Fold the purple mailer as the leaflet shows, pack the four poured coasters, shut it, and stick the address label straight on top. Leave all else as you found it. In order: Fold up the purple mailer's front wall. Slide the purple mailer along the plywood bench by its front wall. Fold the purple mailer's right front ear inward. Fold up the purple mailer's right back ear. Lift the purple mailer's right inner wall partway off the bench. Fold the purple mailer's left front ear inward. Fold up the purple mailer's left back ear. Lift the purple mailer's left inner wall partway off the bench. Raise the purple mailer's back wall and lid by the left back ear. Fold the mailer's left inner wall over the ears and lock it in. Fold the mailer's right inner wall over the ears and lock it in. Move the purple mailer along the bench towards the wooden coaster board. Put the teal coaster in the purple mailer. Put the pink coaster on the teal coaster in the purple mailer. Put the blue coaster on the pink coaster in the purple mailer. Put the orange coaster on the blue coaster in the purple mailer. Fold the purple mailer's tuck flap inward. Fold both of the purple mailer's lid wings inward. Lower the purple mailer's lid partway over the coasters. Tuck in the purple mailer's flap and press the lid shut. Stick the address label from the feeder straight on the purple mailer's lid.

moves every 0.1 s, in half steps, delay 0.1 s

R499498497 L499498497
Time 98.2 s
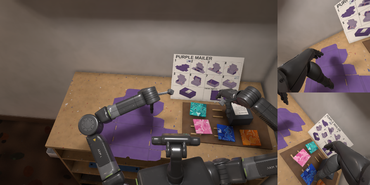C550 R589739419500600500481500598096t515488623i521606624m504606625r487607622l472604602e643712337 L497754440500600500519500402096t515512623i521394624m504394625r487393622l472396602e428724389

R498492496 L498492496
R499480494e507492504 L498480496e505504503
R499466494503500499500e509478504 L499464494503500499500e509500504
R499452494e511462502 L499452494e512490500
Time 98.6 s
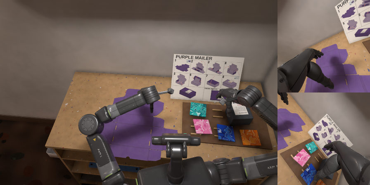C550 R589737418500600500481500598096t515488623i521606624m504606625r487607622l472604602e643712338 L497751439500600500519500402096t515512623i521394624m504394625r487393622l472396602e429724389

R499446494e504452500 L499444494e514480497
R498442496e502448501 L499442497e517474496
R498446499e500448500 L498448499e515474495
R497450501e501450498 L498452499e513472494
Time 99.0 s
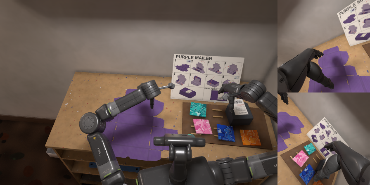C550 R589726418500600501481499598096t515488623i521606624m504606625r487607622l472604602e644703338 L497740439500600501519501402096t515512623i521394624m504394625r487393622l472396602e431720389

R498458499e501454498 L498458499e510472495
R497458498e501454498 L498458499e510472495
R498458499e503456499 L498462499e509472494
R497456501e501452498 L497458501e510472495
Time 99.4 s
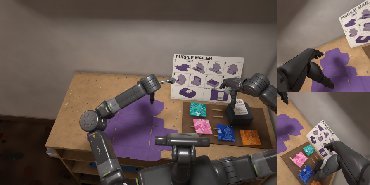C550 R589717418500600501481499598096t515488623i521606624m504606625r487607622l472604602e644693337 L497731439500600501519501402096t515512623i521394624m504394625r487393622l472396602e433715387

R497456501e501452498 L497458501e510472495
R497456501e500452500 L497458501e511474498
R497458501e502456501 L497460498e511476498
R497456501500500500500e501456503 L497458501e514478500
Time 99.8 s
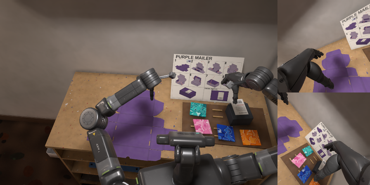C550 R589709418500600501481499598096t515488623i521606624m504606625r487607622l472604602e644683337 L497723439500600501519501402096t515512623i521394624m504394625r487393622l472396602e435709386

R497462501e502458504 L497464501498500499500e516482501
R497474501e505466503 L497474501e513492501
Re505482503 Le512504503
R498496499497500501500 L498498499
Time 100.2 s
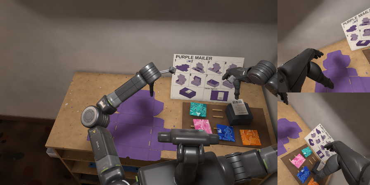C550 R589703419500600501481499598096t515488623i521606624m504606625r487607622l472604602e644674338 L497717440501600500519500402096t515512623i521394624m504394625r487393622l472396602e437706386

R498498499
R498496499500500500500
hold
hold
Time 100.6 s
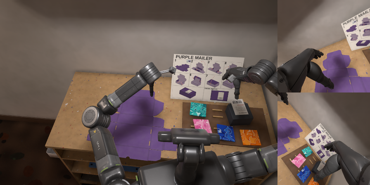C550 R589703419500600500481500598096t515488623i521606624m504606625r487607622l472604602e644673338 L497717440500600500519500402096t515512623i521394624m504394625r487393622l472396602e438707387

B500503499
B501512494
B502526487
L488498497500500500500 B503540480
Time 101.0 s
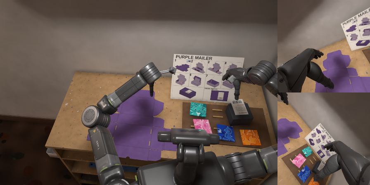C550 R588703418499600500482500598096t515488623i521606624m504606625r487607622l472604602e643673337 L497717440500600500518500402096t515512623i521394624m504394625r487393622l472396602e436707387

B504551475
B504559472
B505561471
B505557472
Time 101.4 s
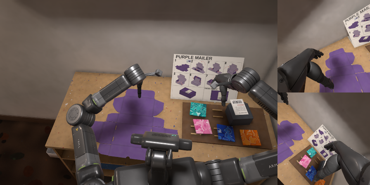C550 R570702410500600500489500599096t515488623i521606624m504606625r487607622l472604602e623672326 L481717438500600500511500401096t515512623i521394624m504394625r487393622l472396602e420707390

B504552474
B503542479
B502529485
B501514493
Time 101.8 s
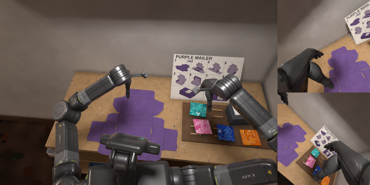C550 R557702404500600500497500600096t515488623i521606624m504606625r487607622l472604602e602674316 L469717439500600500503500400096t515512623i521394624m504394625r487393622l472396602e405707395

B500509496
B498516492
B497530484
B496543478
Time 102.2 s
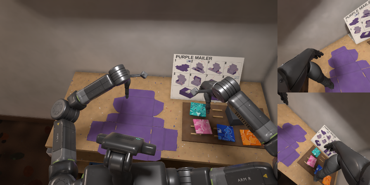C550 R556704402499600500499500600096t515488623i521606624m504606625r487607622l472604602e595674313 L470717439499600500501500400096t515512623i521394624m504394625r487393622l472396602e401707397

B495554473
B494560470
R498496499 B495561469
B495557471
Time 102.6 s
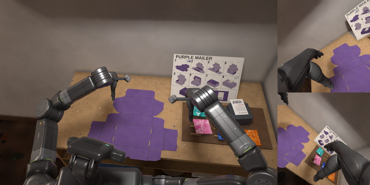C550 R535702392501600500507500600096t515488623i521606624m504606625r487607622l472604602e573672301 L452717436500600500493500400096t515512623i521394624m504394625r487393622l472396602e384707400

B496549475
B497537481
B498523488
B499510495
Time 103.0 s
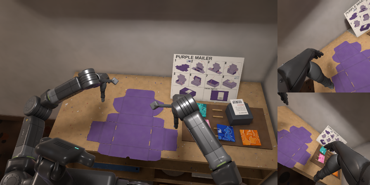C550 R522702385500600500514500599096t515488623i521606624m504606625r487607622l472604602e552674292 L442717435500600500486500401096t515512623i521394624m504394625r487393622l472396602e371707404

hold
hold
hold
hold
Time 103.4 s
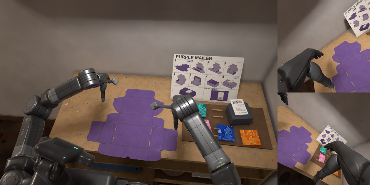C550 R523703385499600500514500599096t515488623i521606624m504606625r487607622l472604602e549674291 L443717435500600500486500401096t515512623i521394624m504394625r487393622l472396602e370707404

hold
hold
hold
hold
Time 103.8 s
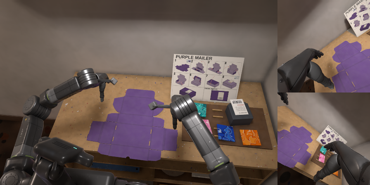C550 R522702385500600500514500599096t515488623i521606624m504606625r487607622l472604602e549673291 L442717435500600500486500401096t515512623i521394624m504394625r487393622l472396602e369707404

L500498500
Ri499500500m500491500r500498500
Ri497500500m500470494r500475500l501490505
Ri495500500m501448474r501445484l504460505
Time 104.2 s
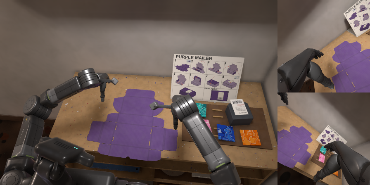C550 R523703385500600500514500599096t515488623i520606624m504600625r487604622l472604602e549673291 L443717435500600500486500401096t515512623i521394624m504394625r487393622l472396602e369707404

R496498500i495500500m502451454r502442458l507438483
Rm502472458r502465448l506450456
Rm501492477r501490464l503478457
Rl500499478
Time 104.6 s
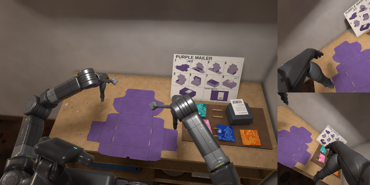C550 R522703385500600500514500599072t515488623i515605624m506544578r489540574l479537575e549673291 L442717435500600500486500401096t515512623i521394624m504394625r487393622l472396602e369707404

Rm500500498r501500496l500501494
Rl501500498
Rl501500498
R498498499
R503500499l500500498
R511506498502502501500
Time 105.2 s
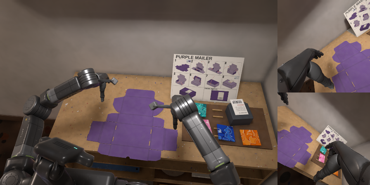C550 R522703385500600500514500599072t515488623i515605624m506544574r491541566l479539561e549673291 L442717435500600500486500401096t515512623i521394624m504394625r487393622l472396602e369707404

R520512499502504504500l500500499
R529520500503504507500
R534528503503504507500e528560501
R536536504502504508500e532574506
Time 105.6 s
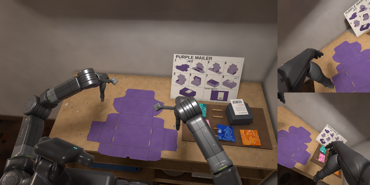C550 R526705385497600501516499599072t515488623i515605624m506544574r491541566l479538560e551678290 L442717435500600500486500401096t515512623i521394624m504394625r487393622l472396602e369707404

R534546510503502509500e532584513
R528556516503500509500e530594520
R516564523502498508500e528600527
R504570531499496509500e522602543
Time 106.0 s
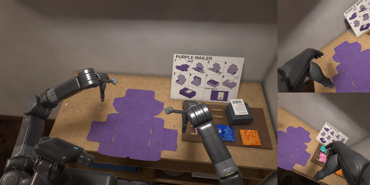C550 R534715387490599504518498598072t515488623i515605624m506544574r491541566l479538560e558695292 L442717435500600500486500401096t515512623i521394624m504394625r487393622l472396602e369707404

R490570541500492507500e516604553
R473572549500490507500e508604569
R453566558501486506500e498598580
R435558563502482501500e489588591
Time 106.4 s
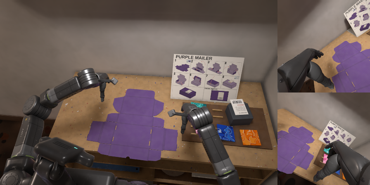C550 R533729395484599503513499599072t515488623i515605624m506544574r491541566l479538560e561716302 L442717435500600500486500401096t515512623i521394624m504394625r487393622l472396602e369707404

R421550563501480498500e480576597
R409542563503478495500e471566600
R402530560504476493500e466550600
R398518555505476492500
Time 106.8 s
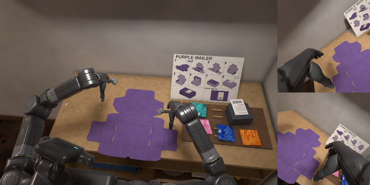C550 R518741408484599502499498600072t515488623i515605624m506544574r491541566l479538560e558732322 L442717435500600500486500401096t515512623i521394624m504394625r487393622l472396602e369707404

R398510548507478490500
R400500540508480488500
R407496533509480489500
R420494524509482489500
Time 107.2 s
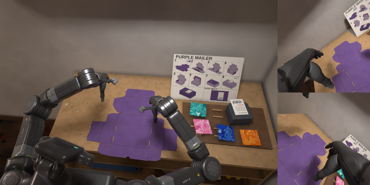C550 R498744419490599503483495598072t515488623i515605624m506544574r491541566l479538560e549739342 L442717435500600500486500401096t515512623i521394624m504394625r487393622l472396602e369707404

R431492518508486491500
R447492511505490492500 L498498496
R462494507503494495500
R482496502
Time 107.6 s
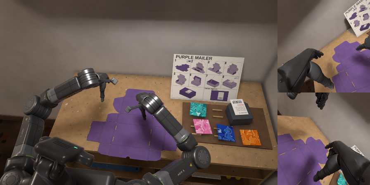C550 R485743423496600507473492596072t515488623i515605624m506544574r491541566l479538560e542739353 L442717435500600500486500401096t515512623i521394624m504394625r487393622l472396602e370707404

R493496500503498499500
hold
R498498496500500500500
hold
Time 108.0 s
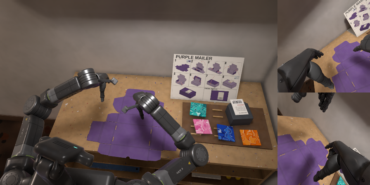C550 R483742424498600509471491595072t515488623i515605624m506544574r491541566l479538560e541739355 L442717435500600500486500401096t515512623i521394624m504394625r487393622l472396602e369707404

R497498498
hold
R501516487502500501500t500505502i500489502 L499510497500508500500t500495501i500505501m500506500r500506500l500504502e488500500
R508548462504498500500t500511502i500483500 L506532494500524500500t500489501i500511501m500511500r500511500l500508504e474506500
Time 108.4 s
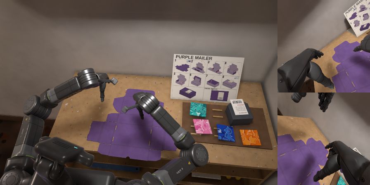C550 R483742424497600508471491595071t515488623i515605624m506544574r491541566l479538560e541739355 L442717435500600500485500401096t515512623i521395624m504394625r487393622l472396602e369707404

R514576442504498500500t500511501i500485496 L512552493500536500500t500489501i500512501m500512500r500512500l500507504e467522500
R515586436504496500500t500510499i500489488 L513560491500542500500t500488500i500512500m500512500r500512500l500505502
R514586438505496503500t500509495i501489484 L513558491500542500500t500497500i500500499m500501500r500506500l501506503
R514588438505498503500t500510489i501495491 L512558493498542499500t500487500i500505500m500503500r500506500l501507503
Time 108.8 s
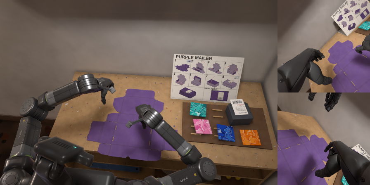C550 R486758413497599511470488594046t515502624i515583616m506544574r491541566l479538560e547745340 L445728434499600500462500408073t515497624i521410626m504409625r488409622l472405607e364710404

R514588438506498502500t501512484i501496495 L512558496498542499500t500497500i500502500m500503500r500502500l500507502
R514586438504496500500t500508490i500500499 L510558495500542500500t500497500i500506500m500505500r500503500l500504501
R514586438504496500500t499506501i501492496m500500499r499500499l500501499 L512558493500542500500t499500500i500501500m500501500r500502500
R514586438505498503500t499498501i500499499m500499500r499500500l500501500 L512558493501540498500t501483499i500508500m500504500
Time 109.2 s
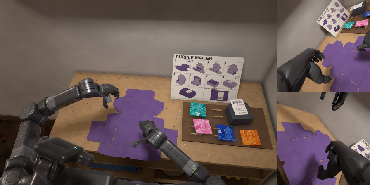C550 R489776401495599515468484593030t516515610i516578608m506544574r491541566l479539560e554746319 L448740433499600500436499423064t515492625i521413625m504412625r488413622l473412609e360720404

R499584442505498503500t500503497i500498499 L513558494499540497500t500499500i500501500m500502500
R476580449t501511493i501493498m500500498r500500498l500500498 L514560493498542499500t500504500m500502500
R449574457t501501496i500502501m500501500r501500500l500499500e479554484 L513558494500540500500
R430570464i499504501m500500501r500500501 L510560495500540500500
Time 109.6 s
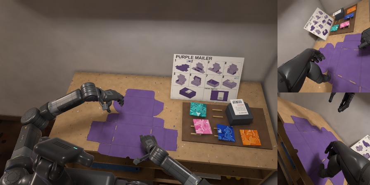C550 R487793390493598518467481592020t516522607i517571606m506543573r490541565l478539559e555744305 L451752432499600499417499444060t515490625i521415625m504414625r488414622l472412609e359728403

R438552474i499506501 L512558493500542500500
R465524487 L513556494500542500500
Rl501501500 L513558494500542500500
L513558494500540500500
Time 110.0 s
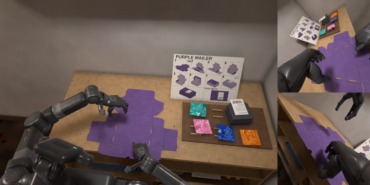C550 R477801386493598518467481593028t516517607i516577607m506543574r490540566l478538560e549757304 L454764431499600500404499470062t515491625i521415625m504414625r488414622l472412609e360735401

L513558494498540499500
L513558494498542499500
L510562495500540500500e525520495
L509568494501536498500
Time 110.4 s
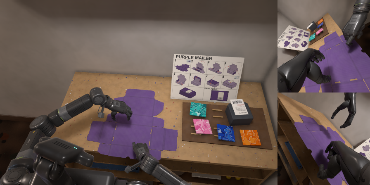C550 R478802386493598517467481593028t516517607i516577607m506543574r490541566l479539560e549757304 L457776430498600499400498499062t515491625i521415625m504414625r488414622l472412609e364741400

L507580497501524498500
L504598498500512500500
L498586499
L497546498
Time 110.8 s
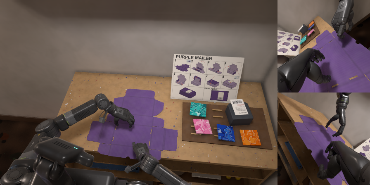C550 R477802386493598517467481593028t516517607i516577607m506543574r490541566l479539560e549757305 L459794429498600499401498514062t515491625i521415625m504414625r488414622l472412609e369747398

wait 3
L498498499
L498496499
R497498498
hold
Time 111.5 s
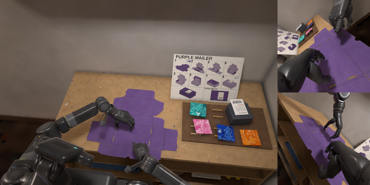C550 R477801386493598517467481593028t516517607i516577607m506543574r490541566l479539560e549757305 L458797429498600500401498513062t515491625i521415625m504414625r488414622l472412609e369750396

hold
hold
R499508497501498498500 L497514498
R500516496501496498500 L498530496501502498500
R500514496 L499538494
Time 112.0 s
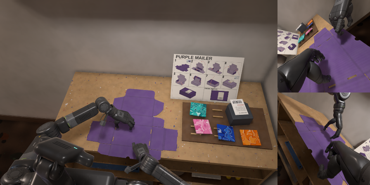C550 R477803386494598518466481592028t516517607i516577607m506543574r490541566l479539560e549757304 L458799429498600500401498513062t515491625i521415625m504414625r488414622l472412609e369750396

L500534496
L499530497
L498524499
L496520500
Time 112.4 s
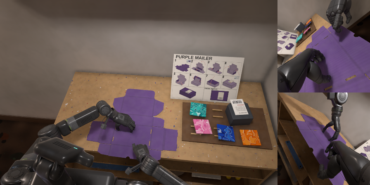C550 R478804386493598518465481592028t516517607i516577607m506543574r490541566l479539560e549757304 L459805429500600500401500514061t515492625i521416625m504416625r488414622l472412609e370754394

L496520500
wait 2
Li500498501m500498501
Lm500497501
R500498504 Li500497501
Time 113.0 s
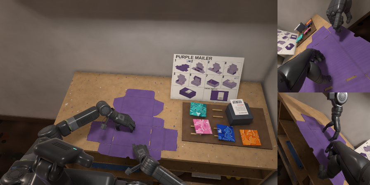C550 R477804385494598518465481592028t516517607i516577607m506543574r490541566l479539560e549757304 L459805429500600500401500514061t515492624i521416625m504416625r488414622l472412609e370754394

Lt500499500i500497500
R500500504 Lm499497501
R500500504 Li500496500
Lm499497501
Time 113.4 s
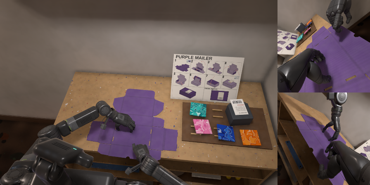C550 R478804386494598518465481592028t516517607i516577607m506543574r490541566l479539560e549757304 L459805429501600500401501514061t515492624i521416626m504415625r488414622l472412609e370754394

Li500496500
R499502502 Lm499496501
R501514503
R501526503 Li500495500
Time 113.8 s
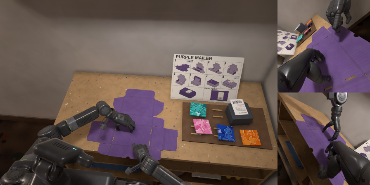C550 R478804386494598518465481592028t516517607i516577607m506543574r490541566l479539560e549757304 L459805429501600501401501514061t515492624i521416626m504415625r488414622l472412609e370754394

R500526504
R501518506
R501508510 Lm500496501
R501504513
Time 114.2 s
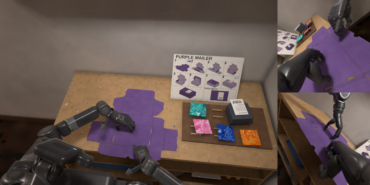C550 R478809386494598518465481592028t516517607i516577607m506543574r490541566l479539560e548759303 L459805429501600501401501514061t515492624i521416626m504415625r488414622l472412609e370754394

R500500514 Lt501499500
R501498513 Li500495500
R501498513 Li500494500
R501500513 Lm499496501
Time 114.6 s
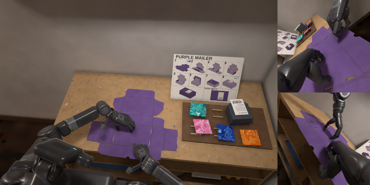C550 R478809389493598518465481592029t517516607i516577607m506543574r490541566l479539560e548759305 L459805429501600501401501514061t515491624i521415626m504415625r488414622l472412609e370754394

R502496511
R502494508502500501500t498502499
R502490508506500502500 Lt501500500i501495499
R500486507511500505500t497503499 Lm500496501
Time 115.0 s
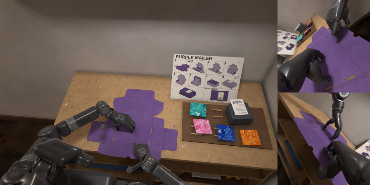C550 R478808389493598518465481592030t518515607i516577607m506543574r490541566l479539560e548759305 L459805429501600501401500514064t515492624i521411626m504415625r488414622l472412609e370754394

R500480507517500506500 Li500500499
R498476506521498509500 Li500503500
R500472507523498508500t498503498 Li500504501
R501470510523500508500
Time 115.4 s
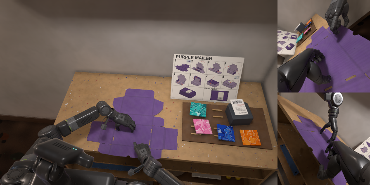C550 R479805390489595529466469589029t516515608i516577607m506543574r490541566l479539560e548758300 L459805429500600501401500514064t515492624i521412625m503414625r488414622l472412609e370754394

R500470512517500506500t498504498 Li500503501m501497502
R499470516
R499468521
R500464526t498504497 Lt501498501i499504500
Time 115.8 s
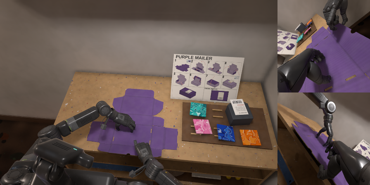C550 R479799391485591538468459585029t516516607i516577607m506543574r490541566l479539560e548757296 L459805429501600501401501514064t515492624i521413626m503414625r488414622l472412609e370754394

R501464532
R504466538498500499500
R504470545492500497500
R507476552487500494500t500501499 Lm502497501
